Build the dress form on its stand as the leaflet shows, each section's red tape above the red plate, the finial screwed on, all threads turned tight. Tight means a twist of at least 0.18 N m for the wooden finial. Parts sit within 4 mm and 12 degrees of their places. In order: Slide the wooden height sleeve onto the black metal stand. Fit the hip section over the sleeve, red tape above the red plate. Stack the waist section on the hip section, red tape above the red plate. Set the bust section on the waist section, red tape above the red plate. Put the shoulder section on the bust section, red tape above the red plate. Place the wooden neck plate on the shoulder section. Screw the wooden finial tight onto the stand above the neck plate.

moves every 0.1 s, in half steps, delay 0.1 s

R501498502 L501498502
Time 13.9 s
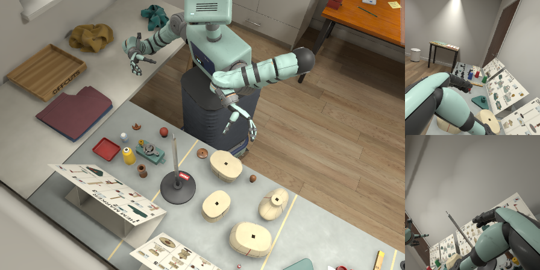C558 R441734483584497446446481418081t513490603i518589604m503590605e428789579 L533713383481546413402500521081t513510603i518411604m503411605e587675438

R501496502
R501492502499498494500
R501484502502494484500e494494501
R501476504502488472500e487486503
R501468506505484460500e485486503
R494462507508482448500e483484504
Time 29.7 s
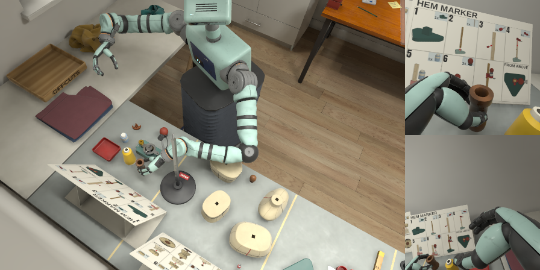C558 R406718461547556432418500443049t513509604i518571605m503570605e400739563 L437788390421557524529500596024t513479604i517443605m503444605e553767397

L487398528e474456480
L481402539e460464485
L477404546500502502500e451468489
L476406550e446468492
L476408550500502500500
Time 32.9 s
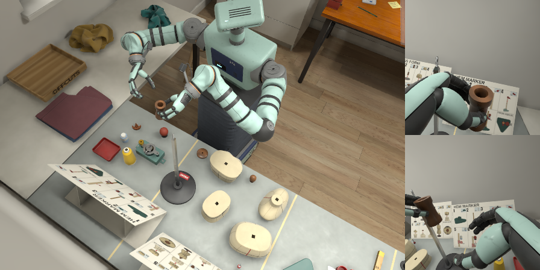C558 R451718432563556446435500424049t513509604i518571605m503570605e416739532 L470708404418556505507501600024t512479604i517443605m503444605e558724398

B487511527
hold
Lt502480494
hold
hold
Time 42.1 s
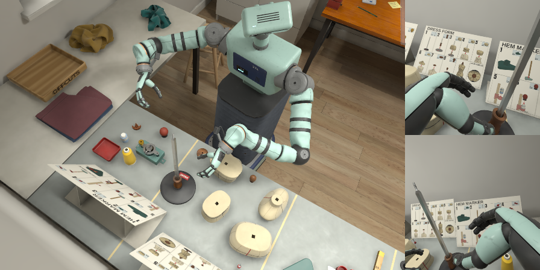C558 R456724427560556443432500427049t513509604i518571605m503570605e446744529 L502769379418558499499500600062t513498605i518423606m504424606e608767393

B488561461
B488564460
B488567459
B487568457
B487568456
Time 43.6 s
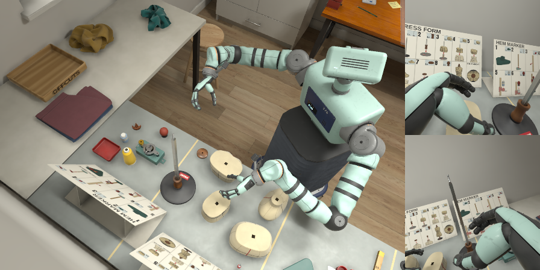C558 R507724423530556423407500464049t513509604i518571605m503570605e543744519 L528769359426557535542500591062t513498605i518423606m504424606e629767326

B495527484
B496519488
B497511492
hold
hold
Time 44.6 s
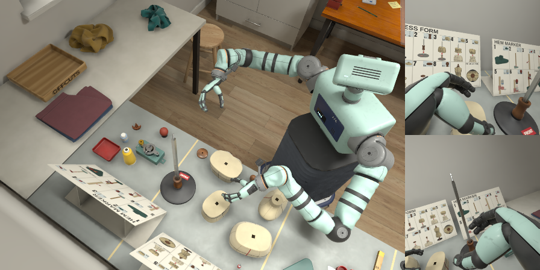C558 R513724421525556421405500470049t513509604i518571605m503570605e555744514 L531769356428558539547500588062t513498605i518423606m504424606e630767317

hold
L515498479495498487500t499504500i500496500m500495500
L528498457492496473500t499509500i500491500m500490500
L532496450491494469500t500512499i500489499m500487500
L532498450491494469500
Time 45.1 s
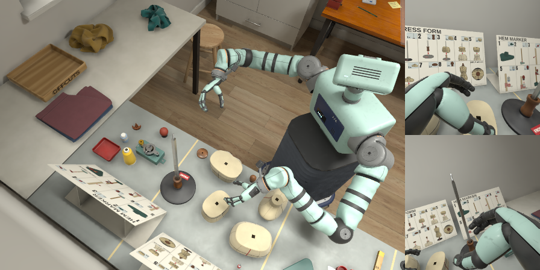C558 R513724421525556421405500470049t513509604i518571605m503570605e555744514 L534770352434566536546498589071t513502605i518419606m504419606e631764314

L532498452489494469500
L530498451489494469500e502458482
L530498450491494469500
L530498450491494467500i500498499
L530498451489494467500
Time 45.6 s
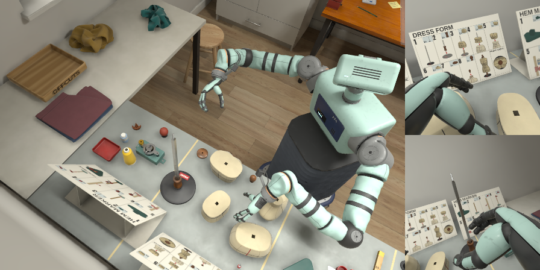C558 R513724421525556421405500470049t513509604i518571605m503570605e555744514 L543771337454585526540494592081t513510603i518413605m504410606e633754309

L530500451489494469500
L530500451489494469500
L530500451489494469500
L530500451491494469500
L529500453490496471500
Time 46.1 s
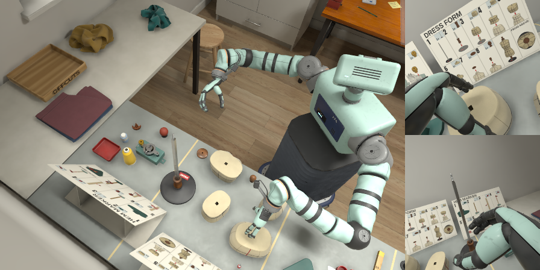C558 R513724421525556421405500470049t513509604i518571605m503570605e555744514 L551772323481597515532492594081t513510603i518414605m504410606e633745307

L518498473494498482500
hold
L502496500
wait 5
Lt500504499i500492497m500498499
Lt499511495i500485493m500491495
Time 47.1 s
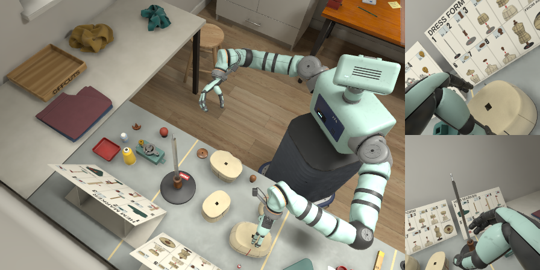C558 R513724421525556421405500470049t513509604i518571605m503570605e555744514 L555773316494599510529492595081t513510603i518414605m504410606e633741306

Lt498516491i500480488m500484490
Lt498516488i500483488m500484488
Lt500511490i500487490
Li500492492m500493494
Li500497496
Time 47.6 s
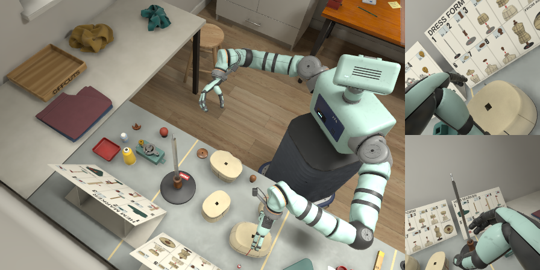C558 R513724421525556421405500470049t513509604i518571605m503570605e555744514 L555773317494599510529492595081t511529592i518393594m504393594e633741306

Lt501501499
L502508500m500499499
L502538500
L502562500
L500560500
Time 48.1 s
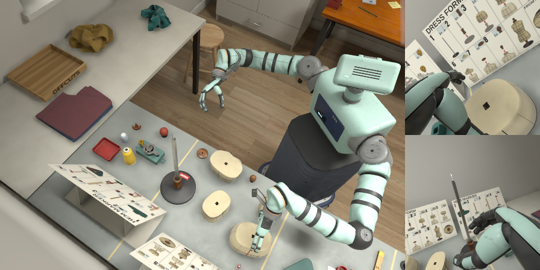C558 R513724421525556421405500470049t513509604i518571605m503570605e555744514 L555777316494599510529492595081t513531589i518390590m504390591e634744306

L500548502
L501538502
L501526502
L501512502
L502500500
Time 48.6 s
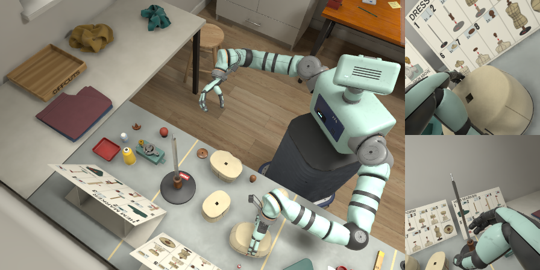C558 R513724421525556421405500470049t513509604i518571605m503570605e555744514 L555790317495599510529492595081t513531589i518390590m504389591e635751307

hold
hold
Lt500497503i500504503m500504503
Lt500491507i500509507m500509507
Lt500489509i500512509m500512509
Lt500490507i500505504m500512508
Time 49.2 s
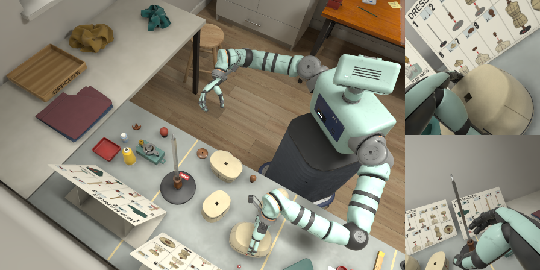C558 R513724421525556421405500470049t513509604i518571605m503570605e555744514 L555791316494599510529492595081t513528592i518393592m504393594e635751307

Li500497497m500502501
Lt500496502m500496497
Lt500503498i500504502m500502500
Lt500503497i500510506m500505502
Lt500498500i500513508m500508504
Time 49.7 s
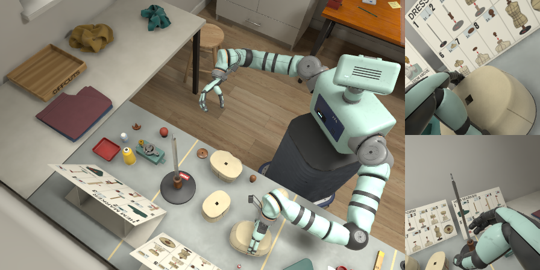C558 R513724421525556421405500470049t513509604i518571605m503570605e555744514 L555791316494599510529492595081t513518599i518395593m504398597e635751307

Li500509505m500507503
Lt500494503i500509504m500507503
Lt500494503i500508504m500506503
hold
Lt500493503i499508503m500505502
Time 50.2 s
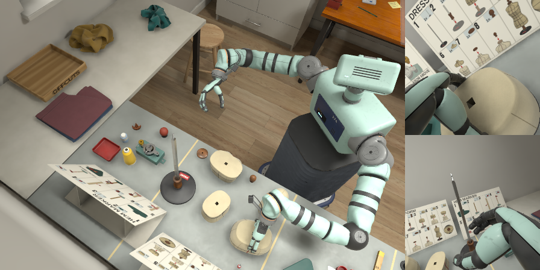C558 R513724421525556421405500470049t513509604i518571605m503570605e555744514 L555791316494599510529492595081t513518599i518405600m504405601e635751307

Lt500492503
hold
hold
L503500503500512500500
L505500505500526500500
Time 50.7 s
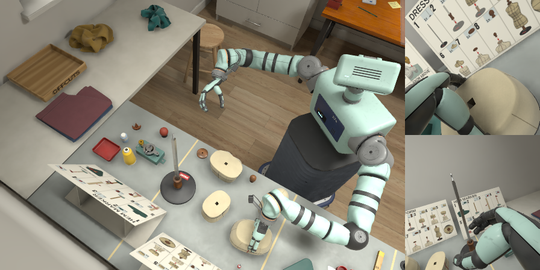C558 R513724421525556421405500470049t513509604i518571605m503570605e555744514 L555790316494599510530492595081t514517599i517406601m504405602e635751307

L505500505500534500500
L505500503500534500500t495493502i501508503
L506500501500534500500
L506500501500534500500t493493502
L506500501500534500500e519512496
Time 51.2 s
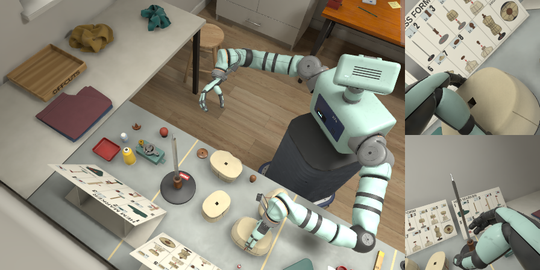C558 R513724421525556421405500470049t513509604i518571605m503570605e555744514 L556790317498599511557492582081t515518600i517406601m503406602e640752305

L506500501500534500500
L503500503500534500500
L503500503500534500500
L506500501500534500500
L506500501500534500500
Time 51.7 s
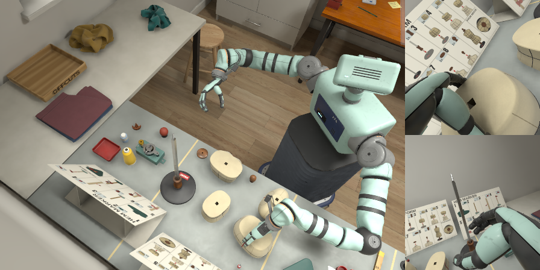C558 R513724421525556421405500470049t513509604i518571605m503570605e555744514 L557790318501599511579492560081t513518600i518406601m503406602e645753304

L504500501500534500500
L504500501502534500500
L504500501502534500500
L504500501500534500500
L504500501500534500500
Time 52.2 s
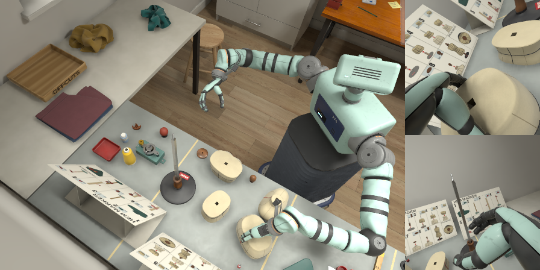C558 R513724421525556421405500470049t513509604i518571605m503570605e555744514 L557790318505599511594492533081t513518599i518406601m503406602e649753303

L504500501500532500500
L504500501500532500500
L502500500500534500500
L502500500500534500500
L502500500500534500500
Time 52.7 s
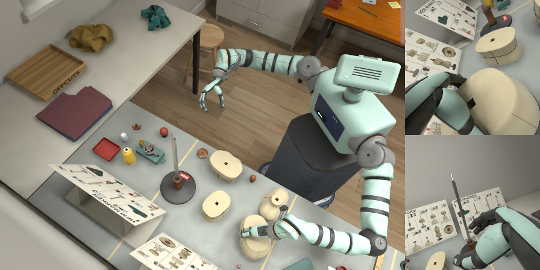C558 R513724421525556421405500470049t513509604i518571605m503570605e555744514 L558790318508599509600492503081t513518599i518406601m503406602e650753303

L500500500500534500500
L500500500500534500500
L498500500500534500500
L498500500500534500500
L498500500500534500500
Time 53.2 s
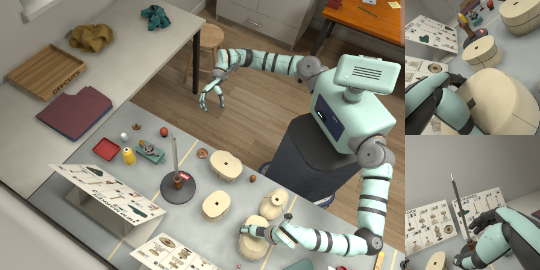C558 R513724421525556421405500470049t513509604i518571605m503570605e555744514 L557790318510599506596492472081t513518599i518406601m503406602e647754304

L498500501500534500500
L498500501500534500500
L498500501500534500500
L498500500500534500500
L498500500500534500500
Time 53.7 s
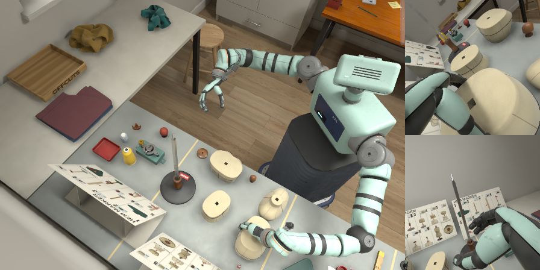C558 R513724421525556421405500470049t513509604i518571605m503570605e555744514 L556790317511599503582492443081t513518599i518406601m503406602e642755306

L498500501500534500500
L498500501500534502500
L498500501500534502500
L498500501500532500500
L496500501500532500500
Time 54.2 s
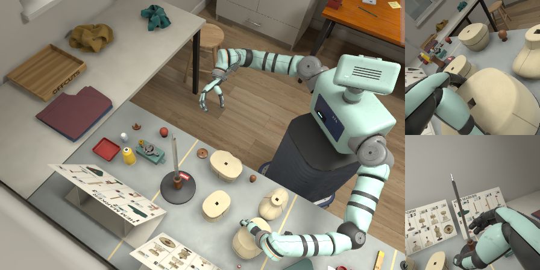C558 R513724421525556421405500470049t513509604i518571605m503570605e555744514 L555790317511599499561493421081t513518599i518406601m503406603e634755309

L496500501500534500500
L495500503500534500500
L497500503500534500500
L498500501500534500500
L498500501500532500500
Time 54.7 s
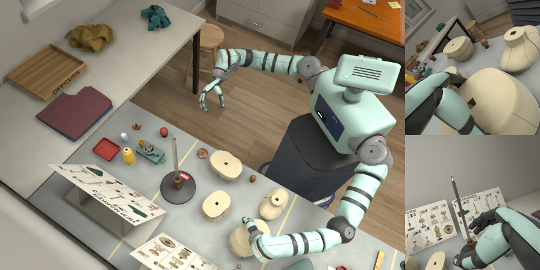C558 R513724421525556421405500470049t513509604i518571605m503570605e555744514 L554790317510599496534493406081t514518599i518407601m503406603e625753313

L500500502500520500500
hold
Lt494492502m501503501
hold
Lt500494502i501505502
R502496500 Lt498498501i500502501m500501500
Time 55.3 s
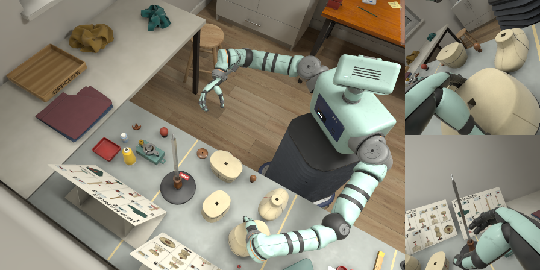C558 R513724421525556421405500470049t513509604i518571605m503570605e555744514 L553790317510599495523493403081t513518599i518407601m504406603e621751315

L502498500t500501500i500499500m500500499
R502494500 Lt499501499i500499499m500499499
L502496500t499502499i500498499m500498499
R502494500 Lt499502498i500498498m500497498
L501492502t502505496i500494495m500493495
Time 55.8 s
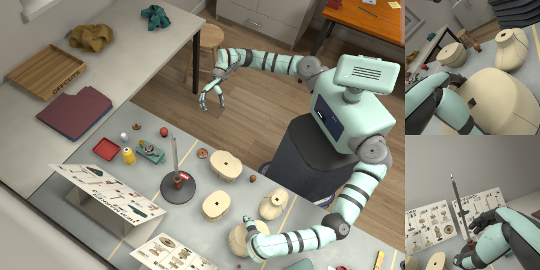C558 R513723421525556421405500470049t513509604i518571605m503570605e555744514 L553790317510599495522493403081t514520599i518405600m504405602e621751315

R503500503 L500478502t497508493i500488491m500488492
R503502503 L494464499t500509491i500488491m500488491
R502502500 L490446500t499506494m500491494
R502502499 L487432503500496498500i499496497
R505510497500498500500 L490440516507484496500
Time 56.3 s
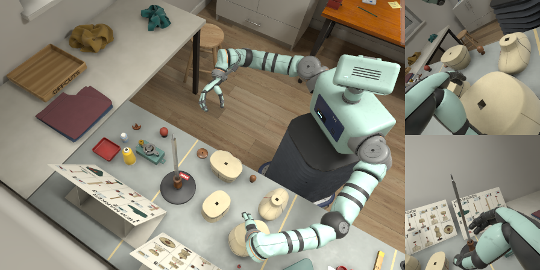C558 R513724421525556421405500470049t513509604i518571605m503570605e555744514 L551783317510599495522493403081t513530590i518392591m504391592e618747316

R507518496500496500500 L493454529513474495500m500499499
R510520494500494500500 L498466536518470494500
R510522494500494500500 L500476537518468492500
R508524492500494500500 L500480537518468492500
R508522492500496500500 L502480537518468492500
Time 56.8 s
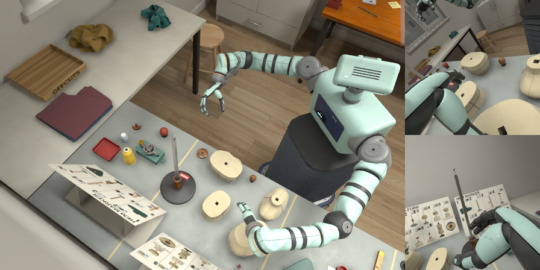C558 R515729419528556422406500466049t513509604i518571605m503570605e555748514 L549772325515598510544502410081t513531589i517390590m504389591e619743314

R508522494500496500500 L502480537520468492500
R510522494500494502500 L502480537520468494500
R510524494502494500500 L502480537518468494500
R508524494500496500500 L502480537518468492500
R508522494500496500500 L502480537520470492500
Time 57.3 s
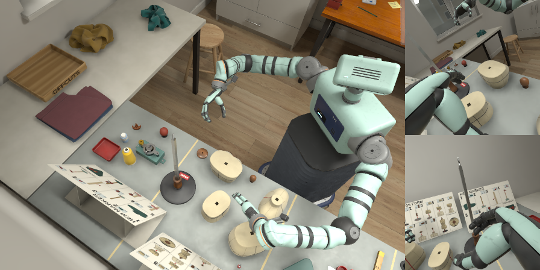C558 R517737417532557424408500461049t513509604i518571605m504570605e556752514 L548767336516594531570512429081t513531589i517390590m504389591e626747310

R508522494500494500500 L502480537520470492500
R508522494500494500500 L502480537518468492500
R510522494500496500500 L502480537518468494500
R510522494500496500500 L504480538518468494500
R508522494500494500500 L503480540518468492500
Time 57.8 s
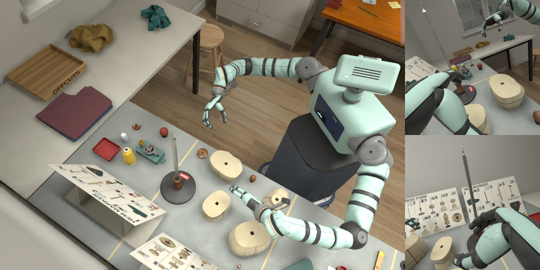C558 R519744415536556425410500457049t513509604i518571605m503570605e558757513 L548761347510585551589516456081t513531589i517390590m504389591e633749307

R508522494502494500500 L502480537520468492500
R508524494502496500500 L502480537520470494500
R508524494500496500500e505524487 L503480540518470494500
R508522494500494500500 L503480540518468492500
R508522494500494502500 L504480538518468492500
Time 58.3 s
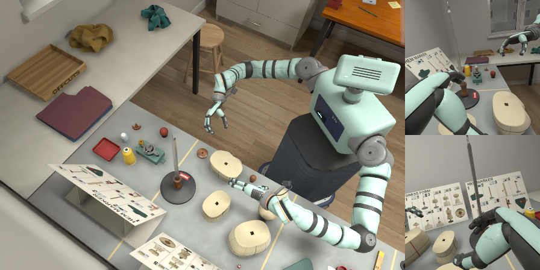C558 R520751413539557428412500453049t513509604i518571605m503570605e559762511 L548756358498575567598514488081t513531589i517390590m504389591e639748305

R508524494500496502500 L503480540518468492500
R510524492500496500500 L503480540518468492500
R508522494500494500500 L503480540518468492500
R508522494500494500500 L503480540518468492500
R508520494500496500500 L504480538516472493500
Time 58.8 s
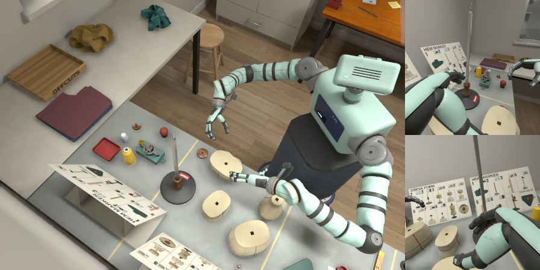C558 R522758411543557430415500448049t513509604i518571605m503570605e560766509 L547751369481563575598505521081t513531589i517390590m504389591e641743303

R505512497 L502486525511482496500
hold
hold
hold
B501500503
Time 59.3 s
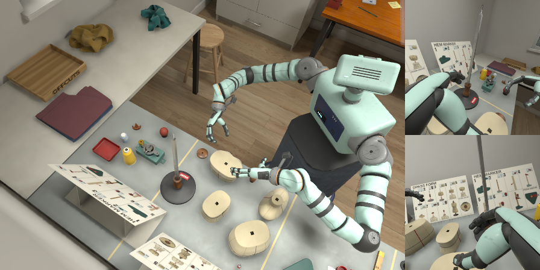C558 R523761410544557431416500446049t513509604i518571605m503570605e561768509 L547749374472557577594500534081t513531589i517390590m504389591e639743304

B503498513
B506495526
B510492539
B513490550
B515489559
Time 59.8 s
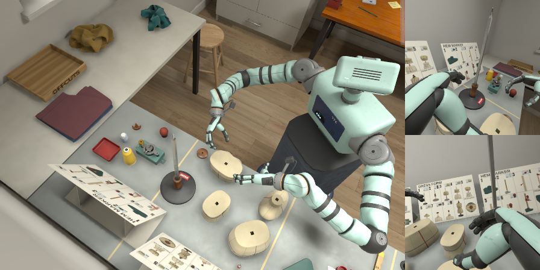C558 R523761400549557434420500440049t513509604i518571605m503570605e553768501 L550748366466557575591500541081t513531589i517390590m504389591e646743303

B517488567
B518488571
R504496501 B519487572
B518487571
B517488567
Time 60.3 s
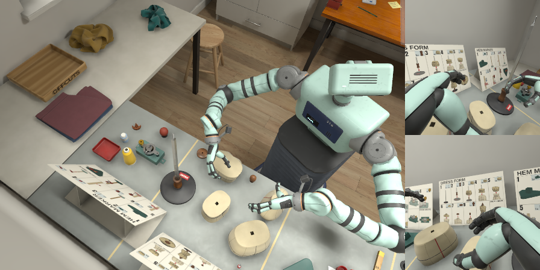C558 R525761367564557449438500422049t513509604i518571605m503570605e529768473 L560749341448557564578500563081t513531589i517390590m504389591e669743305

B515489559
B513491550
B510493540
B507495527
B503498513
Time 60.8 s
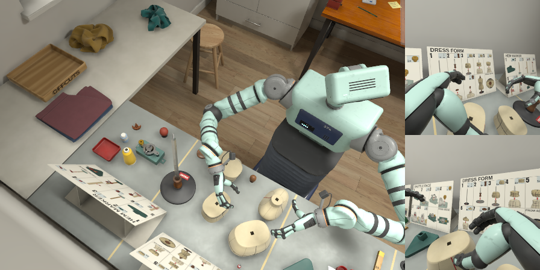C558 R534761341574557464456500410049t513509604i518571605m503570605e516768445 L574749323436557551563500578081t513531589i517390590m504389591e688743310

hold
hold
hold
hold
R492522473501494504500t500499500m500501500 L504538493500486500500t500499501i500501501m500501501
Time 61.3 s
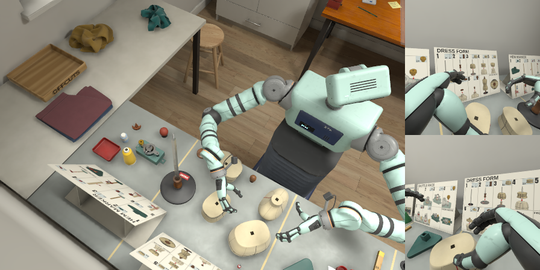C558 R536761338574557465458500409049t513509604i518571605m503570605e515768442 L576748321435557550561500579081t513531589i517390590m504389591e690743311

R485544449504488509500t500493500i500506500m500506500 L508578485500470500500t500495504i500505504m500505504
R487552440504488509500t500488500i500512500m500512500 L510590484500466500500
R485552439504488511500t500484499i500514500m500516500 L510592482500466500500t500496504i500504504m500505504
R485552441504488511500t500486499i500511500m500514500 L508592483500466500500i500504503m500505504
R488546446504490511500i500507499 L507584487500468502500i500504503
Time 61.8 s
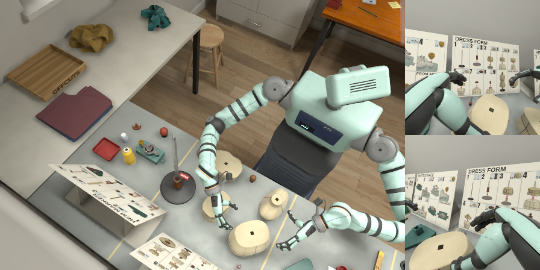C558 R532773326574563474467500406071t513498605i518582606m503581606e519768429 L577768316425557534540499591081t513527593i517395593m504394595e692757315

R495528468502494509500 L506550493500480502500t500499501m500503502
R498508491 L502514499498492500500t500498501
R500498502 Lm500501501
Lt500490505i500507504m500505502
Lt500498501i501500500m500501500
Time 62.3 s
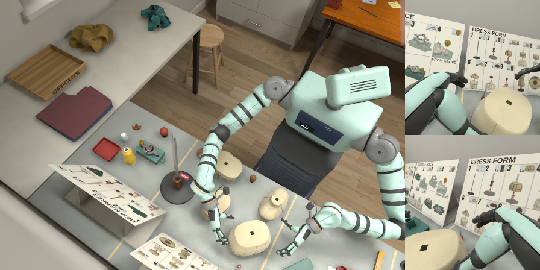C558 R530780318571567479472500404081t513489603i518589604m503590605e523766420 L578780314420557521526500597081t513524595i517399596m504398598e691769321

Lt500491504i500506503m500504501
L500498500t500503498i500497498m500497499
hold
hold
Lm500499500
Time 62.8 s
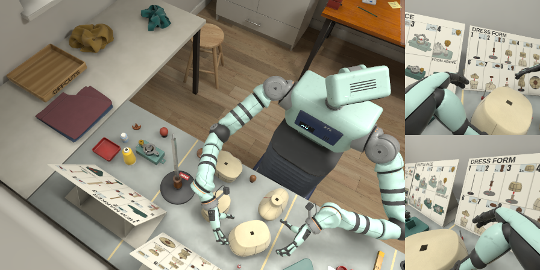C558 R530780318571567479472500404081t513489603i518589604m503590605e523767420 L578780313421557521526500597081t513520597i517401597m504399598e691769320

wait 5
Ri500501500
Rt500495498i500507497m500503498
Rt500488494i500514492m500510494
Rt500483489i500516489m500515490
Rt498485489i500515489m500515490
Rt500490492i500511491m500511492
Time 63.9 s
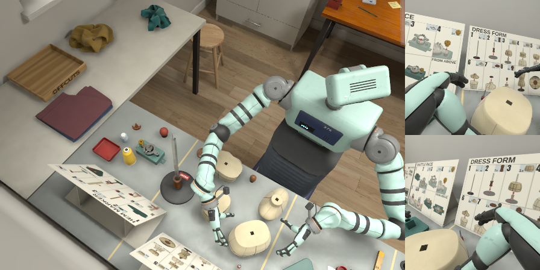C558 R530780318571567479472500404081t513479598i518600599m503598600e523767420 L578780313421557521526500597081t512522596i517399596m504398598e691769320

Ri500506494m500508494
Rt501498497
Rm500502498
R504510501t500505503i500492506m500493505 L497510503t500497502i500503502m500504502
R511538498t500510508i500488509m500488509 L492538506500498500500
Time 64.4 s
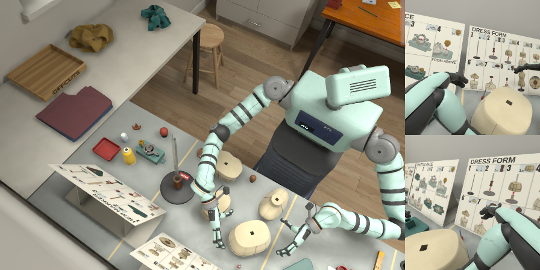C558 R530780318571567479472500404081t513469589i518610590m503611591e523767420 L578780313421557521526500597081t513521596i517399596m504398598e691769320

R515558497t500511509i500491507m500491507 L488560509500496500500t500498502i500501501m500501500
R517564496t500505504i500498500m500499499 L488568509500494500500t500495503i500502501m500502501
R519560496t500495496i500499501m500499501 L486560509500494500500t500502500i500499500m500501501e484540525
R521546499t500498499i500498502m500497502 L484546509t500497501i500502501m500502501e479528518
R520530501i500498502m500497503 L482532508500498500500t501486505i500510504m500506502e480520514
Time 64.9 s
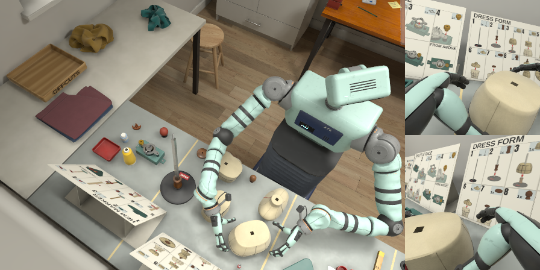C558 R534795317571567479472500404081t513477596i518601597m503602597e528773419 L574795315420557518522500597081t512518599i517402598m504402600e688780327

R520518501t500503502i500498502m500497502 L483518504t500499500i500501500m500501500
R516510502t500504503 L487508503t500492503i500505502m500503501
Rt500509504i500493503m500496501 L493502503t500508496i500495498m500497499
Rt500501500i500499500m500500501 Lt500507497
Rt500501500m500501500
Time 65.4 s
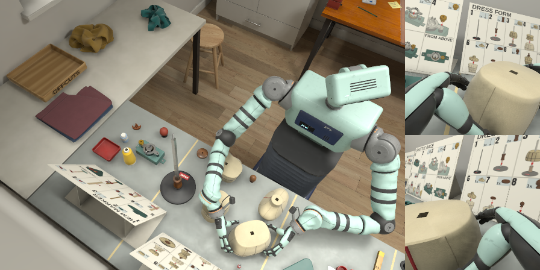C558 R538801317571567479472500404081t513480598i518597600m503598600e531776420 L570801315420557518522500598081t513512602i517406600m504405601e684783329

L501496502
Rt501500500
Rt500499500
L501496502
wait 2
Rt500503501i500498501m500497501 Lt500498501m500501501
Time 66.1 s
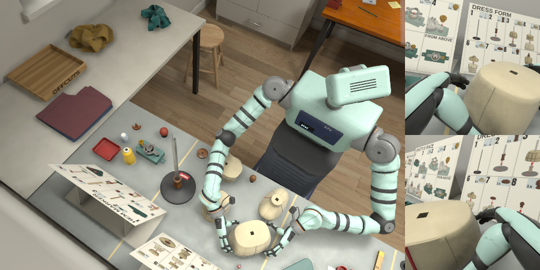C558 R538801317571567479472500404081t513480599i518597599m503599600e530776420 L570801316420557518521500598081t513519598i517402599m504402600e684783329

Rt500506503i500495503m500494503 Lt500495503i500503503m500504503
hold
Rt500503502i500496503m500495503 Li500505503m500505503
Rt500502501i500495503m500496503 Lt500497501i500509504m500505503
Rt500504502i500494503m500496502 Lt500495502m500505502
Rt500505502i500493502m500495501 Li500503501m500505501
